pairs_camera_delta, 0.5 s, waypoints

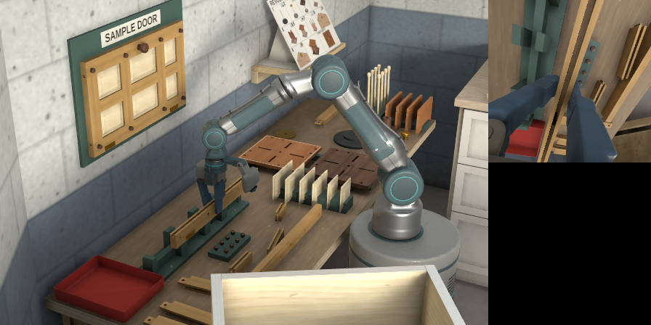R -83 141 2395, 2 90 43, 88 19 -44, 19. Base. Camera 1310, 0 -90 -43

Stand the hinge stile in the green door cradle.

position x=-75 y=-5 z=+63 rotation rx=+0.2 ry=-0.4 rz=+0.4 grip=-19 | base forward=+0 left=+1 turn_left=+0.0
